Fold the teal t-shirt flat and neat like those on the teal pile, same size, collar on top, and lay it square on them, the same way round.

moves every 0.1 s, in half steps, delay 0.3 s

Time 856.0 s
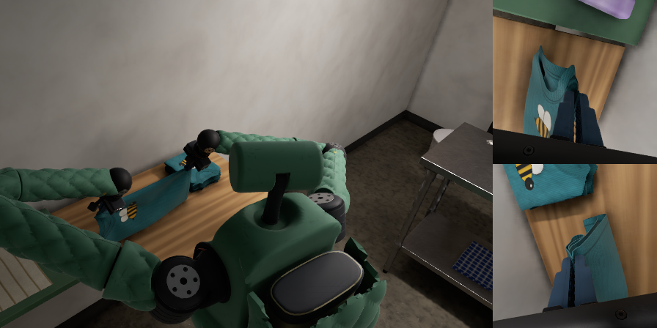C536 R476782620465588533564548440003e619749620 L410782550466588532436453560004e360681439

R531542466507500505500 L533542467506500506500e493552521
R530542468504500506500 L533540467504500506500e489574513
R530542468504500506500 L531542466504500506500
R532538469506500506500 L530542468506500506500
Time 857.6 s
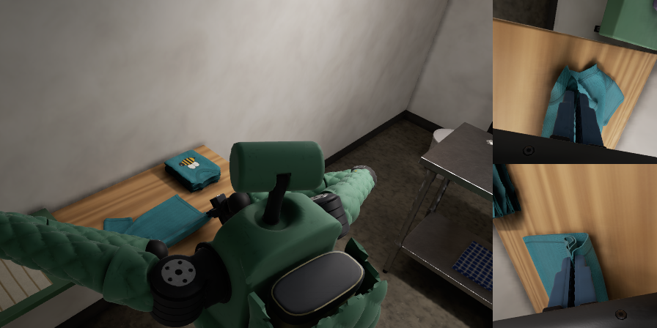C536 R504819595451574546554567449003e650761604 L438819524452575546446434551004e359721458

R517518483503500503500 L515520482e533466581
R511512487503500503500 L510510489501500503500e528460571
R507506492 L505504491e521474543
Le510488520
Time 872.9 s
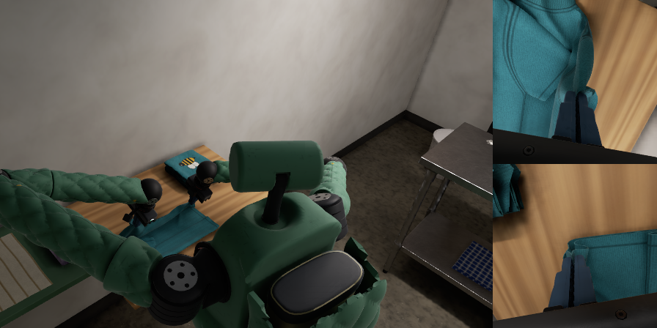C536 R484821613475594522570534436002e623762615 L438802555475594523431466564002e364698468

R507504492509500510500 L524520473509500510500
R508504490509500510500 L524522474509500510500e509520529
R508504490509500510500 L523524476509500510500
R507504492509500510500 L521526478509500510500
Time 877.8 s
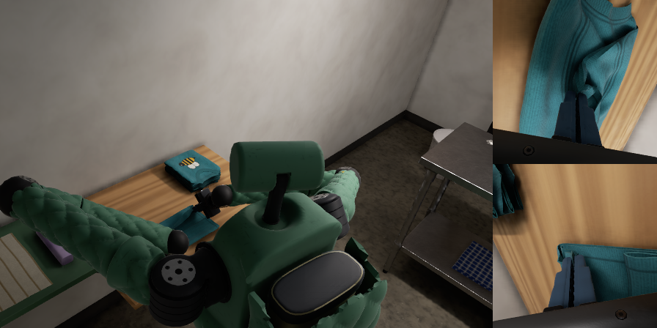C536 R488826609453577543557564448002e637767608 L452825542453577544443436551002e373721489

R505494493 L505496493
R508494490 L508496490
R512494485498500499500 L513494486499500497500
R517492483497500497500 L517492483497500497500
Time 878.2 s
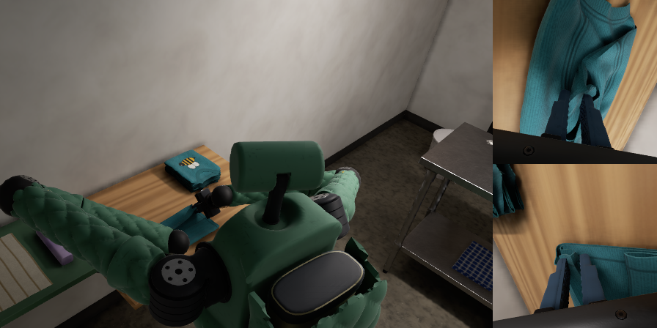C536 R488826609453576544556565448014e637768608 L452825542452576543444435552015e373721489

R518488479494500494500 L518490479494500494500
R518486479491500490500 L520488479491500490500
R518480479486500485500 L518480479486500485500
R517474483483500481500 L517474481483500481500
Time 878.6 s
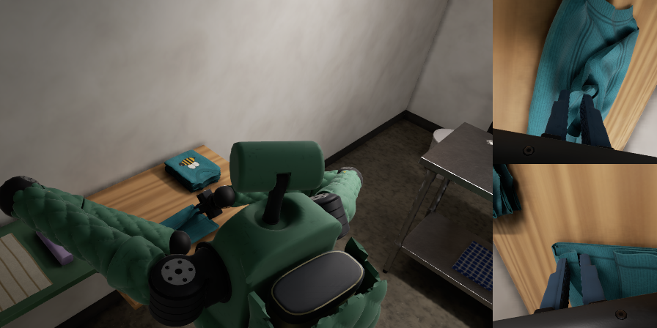C536 R491825607453577543557563448014e639767608 L455824540453577543443436552015e373722490

R511464487478500478500e487488512 L512466485478500478500e478460465
R508458490476500472500e463472527 L508460490475500474500e477450456
R502450494473500469500 L504452495474500472500e472448448
R496446499474500472500 L498448499474500472500e476454447
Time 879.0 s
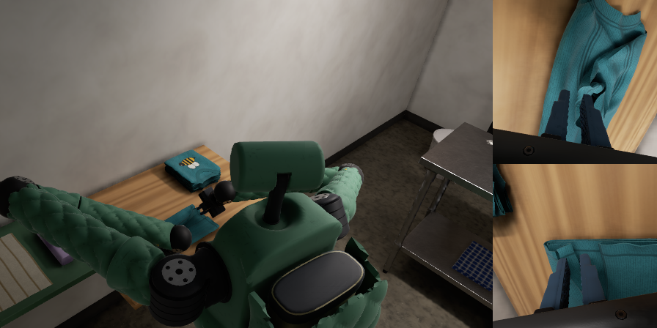C536 R494822603461585536563553442014e638763609 L459820536461585536437447557015e371719486

R492440504473500474500 L492442506474500472500e475452445
R489442507475500474500 L488444509478500473500e483462452
R486452510481500476500 L486452510480500478500
R485458512483500481500 L485458512483500481500
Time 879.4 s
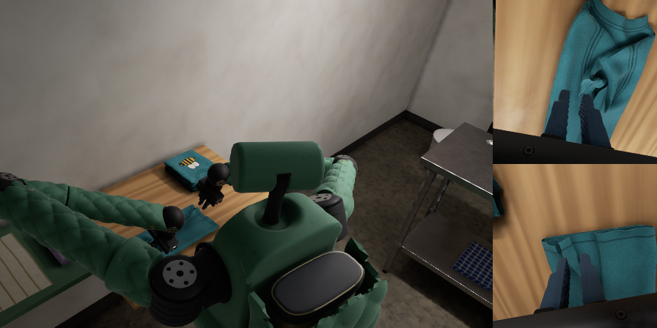C536 R495813603479596519571528435014e630757615 L459812536479596519429471565015e367709476

R488468511488500487500 L488468511488500487500
R489476507493500491500 L492478506493500491500
R496486501 L497486501496500494500
hold
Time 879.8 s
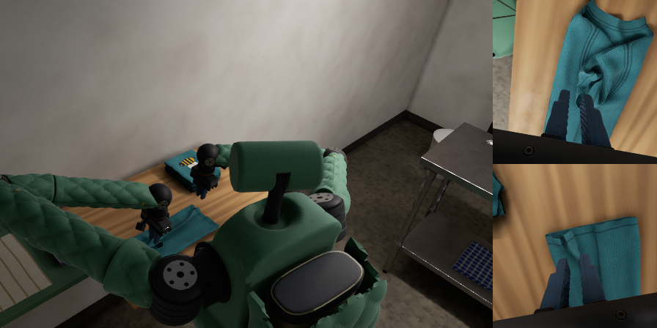C536 R493803605496600504574506432014e620753619 L457801538495600504426494567015e363702467

R501496496500500500500
L499498497
hold
L499500497500502500500
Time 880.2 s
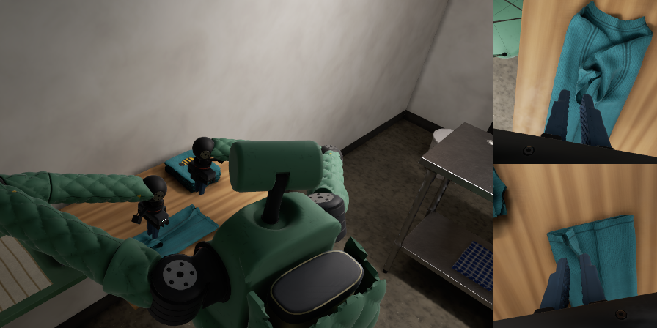C536 R491800606500600501574501432014e617752620 L456799539500600500426500568015e363701465

R499498497 L499500497500506500500
L498502499500512500500
L497502501500518500503
L496502501500524500500
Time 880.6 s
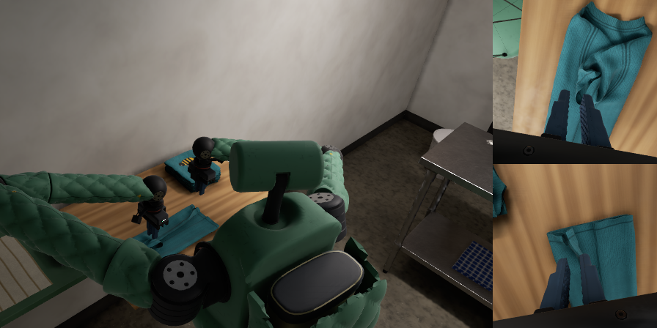C536 R491800606500600500574501432014e617752620 L455799539500600500427500568015e363701465

L496502501502530501500e502498505
L495504502502532501500
L497504503500534500500
L495504502500534500500
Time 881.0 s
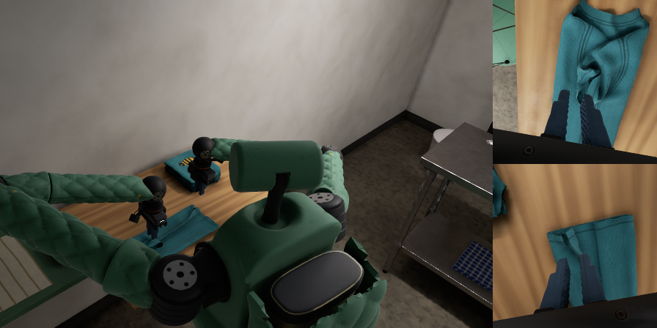C536 R491800606500600500574501432014e617752620 L455799540500600500436500576018e363702465

L495504502500536500500
L493504502500534500503
L496504501500536500500
L496504501500534500500
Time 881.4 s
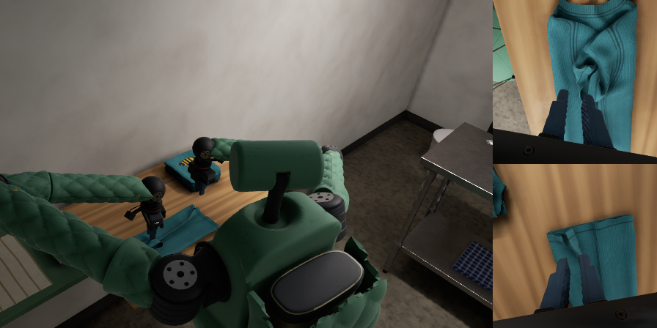C536 R491800606500600500574501432014e617752620 L454801541500600500456500590018e363701466

L495506502499534502500e503500510
L494506504499536502500
L494504504500536500500
L495502502500534500500
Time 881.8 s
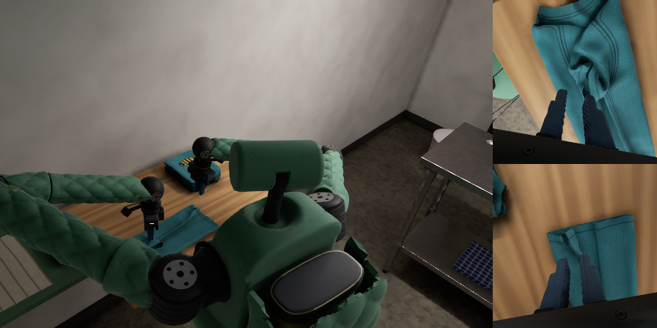C536 R491800606500600500574501432014e617752620 L453802542500600500480500598021e363702466

L496504501500534500503e501504504
L496504501500534500500
L495504502500536500500
L495504502500536500500e502498507
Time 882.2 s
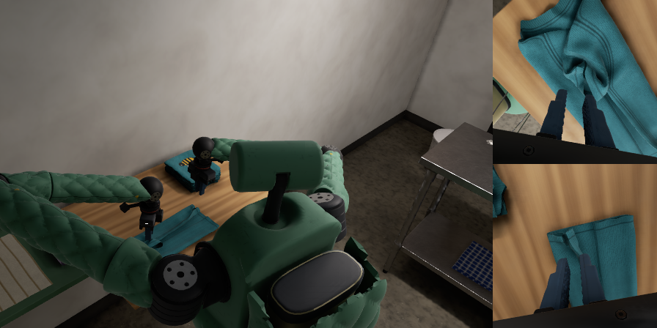C536 R491800606499600500574501432014e617752620 L452804543499600500506500600021e363701467

L495506502500534500500
L495504502500534500500
L497504503500534500503
L495502502500532500500
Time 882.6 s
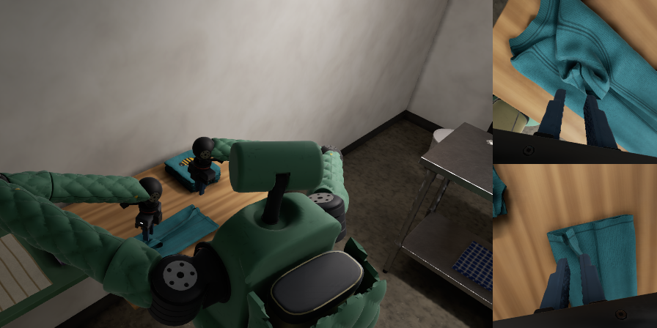C536 R491800606500600500574501432014e617752620 L451805544500600500531500595024e364701468

L495504502500530500500
L497504501500526500500
L497502501500522500500
L498500499500516500500
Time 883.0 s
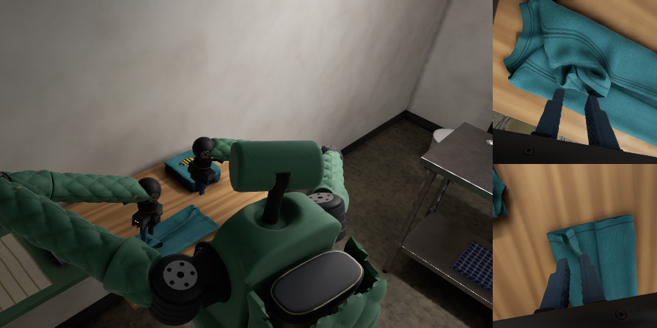C536 R491800606500600500574501432014e617752620 L450806545499600500553501585027e364701468

L499498497500510500500
L499498497
hold
hold
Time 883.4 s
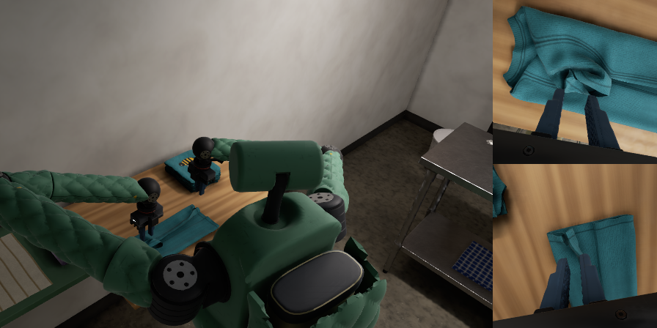C536 R491800606500600500574501432014e617752620 L449807546499600500565501576027e364701469

hold
L499500497503500499500
L497502501
L495504502e501504504
L492508506500500500497
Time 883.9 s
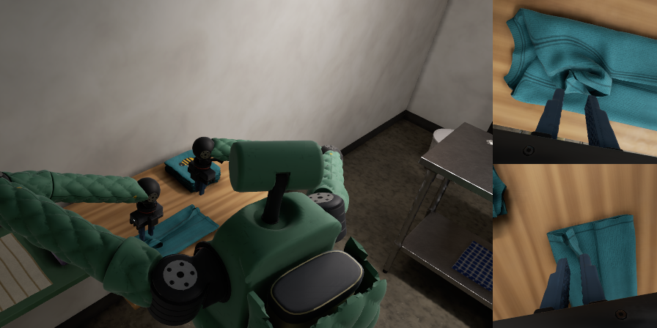C536 R491800606500600500574501432014e617752620 L449807546499600499567501574027e364701469

L488512509
L487516508
L487516508500500500496
L487518508500500500496
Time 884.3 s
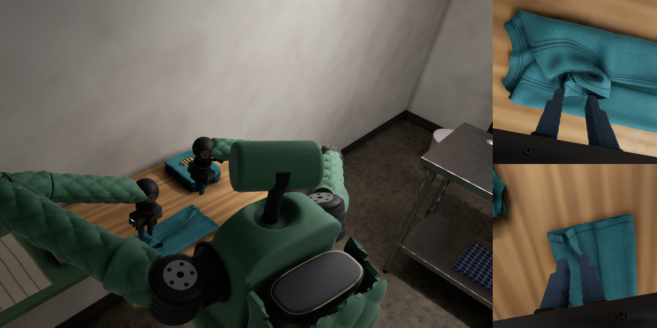C536 R491800606500600500574501432014e617752620 L448809547500600500568500574027e364701468

L488520509
L491520507
L491520507
L490522505502500501497
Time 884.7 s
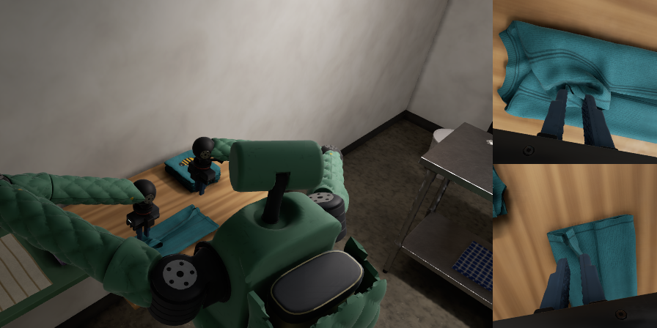C536 R491800606500600500574501432014e617752620 L445813549500600500568500574020e364704469

L490524503
L493524502
L495522502e504518512
L496522501e504516512
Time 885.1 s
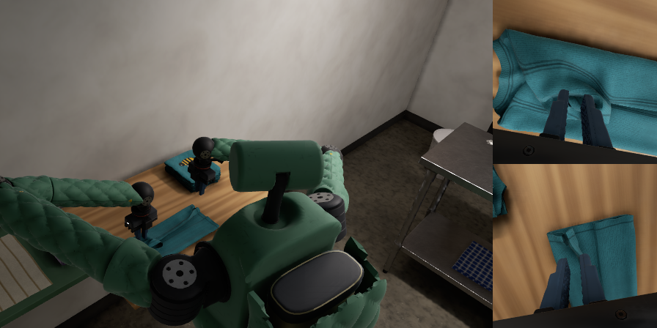C536 R491800606500600500574501432014e617752620 L443818552500600500568500574017e364707470

L499522496e503518510
L505520491e503520510
L513512486e503514510
L519504481500500500497
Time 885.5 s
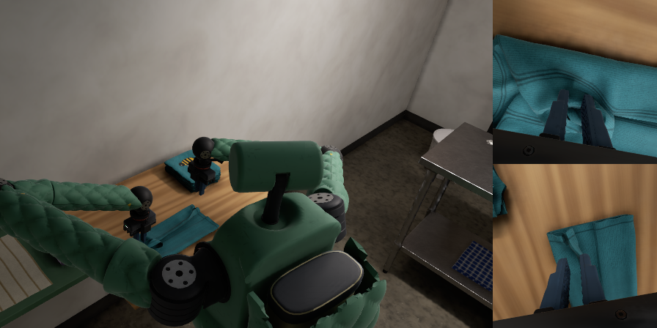C536 R491800606500600500574501432014e617752620 L442823552500600500568500574017e364710471

L521498478
L521498478
L520498479
L517498481
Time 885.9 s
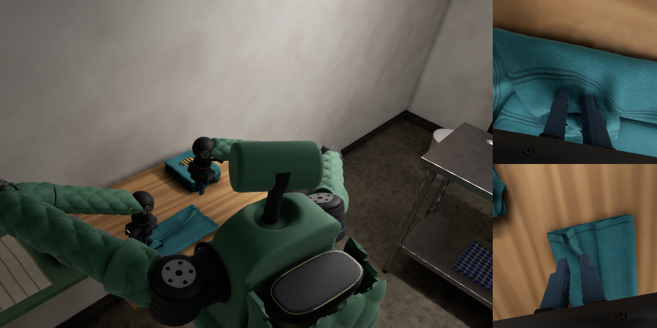C536 R491800606500600500574501432014e617752620 L444826550500600501568500574017e365711472

L514498484
L513496486
L510498489501500498503
L507498492
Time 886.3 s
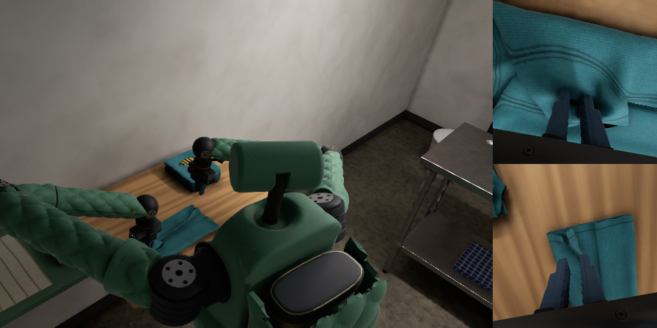C536 R491800606500600500574501432014e617752620 L448826546500600500568500574014e365712472

L502498494500500500500
L501496496500500500497
hold
hold
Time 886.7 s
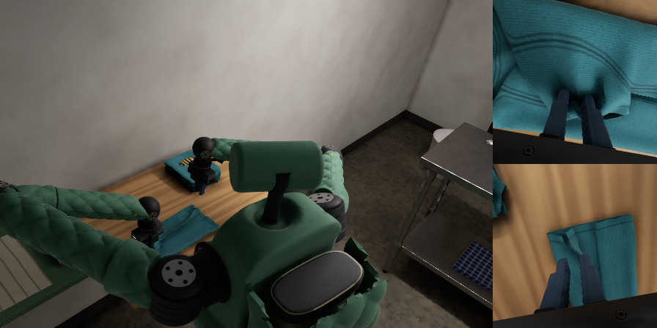C536 R491800606500600500574501432014e617752620 L450826544500600501567499574017e364713472

hold
hold
L502498494499500502500
L503498491
L509498486500500500503
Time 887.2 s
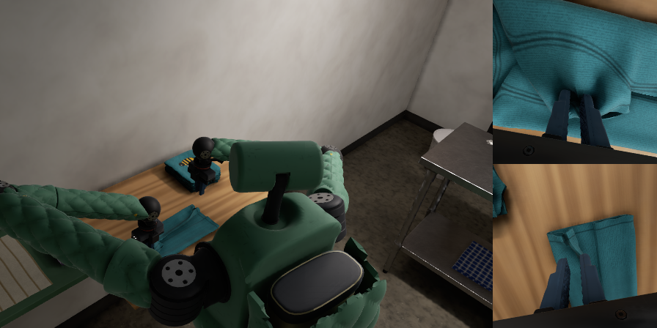C536 R491800606500600500574501432014e617752620 L450826544500600500568499574014e364713472

L513496481
L519496477e504500508
L521496471500500500497
L523494470
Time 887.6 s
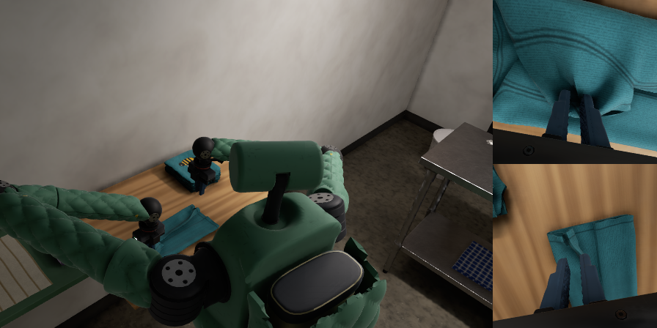C536 R491800606500600500574501432014e617752620 L451826543500600500567500574014e365713472

L524494468
L522492467
L520490467500500500505
L514482471
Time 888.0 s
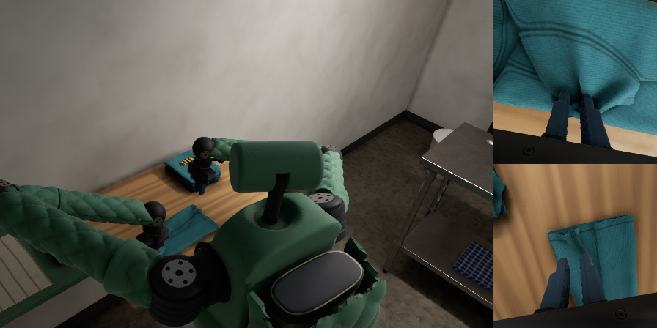C536 R491800606499600500574501432014e617752620 L456825537500600500567500574014e365713473

L507476475500500500509
L498470480
L493466483500500500506
L491464484
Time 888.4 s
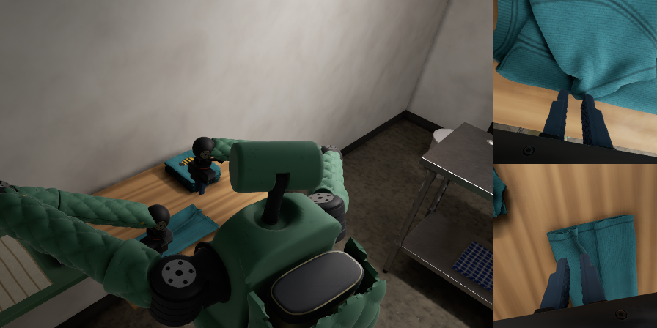C536 R491800606500600500574501432014e617752620 L460824532500600500567500574018e364713472

L489462483500500500504e495474479
L486464485
L484466484500500500505
L482470485
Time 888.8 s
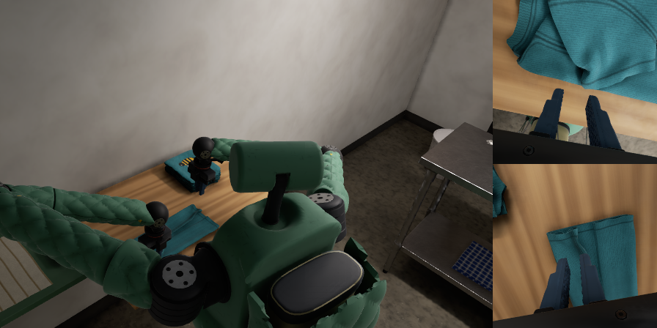C536 R491800606500600500574501432014e617752620 L459816529500600500567500574033e363709468

L479468486500500500504
L479472488
L478474490500500500503
L478476490
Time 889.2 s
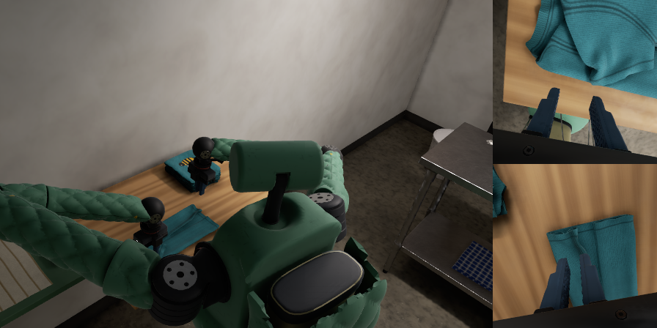C536 R491800606500600500574501432014e617752620 L455810526500600500567500574042e361703461

L481482489
L486486493
L491490495
L495494496e502494501
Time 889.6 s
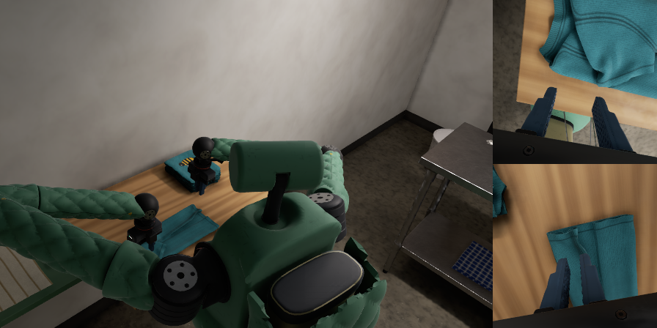C536 R491800606500600500574501432014e617752620 L451805524500600500567500574045e359700454

hold
L501498498
hold
hold
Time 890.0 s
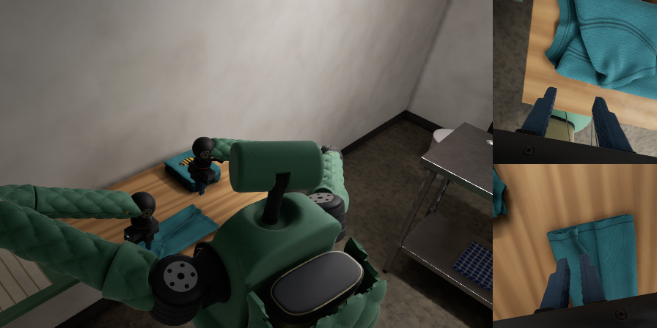C536 R491800606500600500574501432014e617752620 L449803523500600500567500574045e359699451

hold
R495496496500498500500
R489496494500496500503 L499500497
R479498488500490500500
R468496482500486500500 L499500496
R457496477498480499500 L498502495
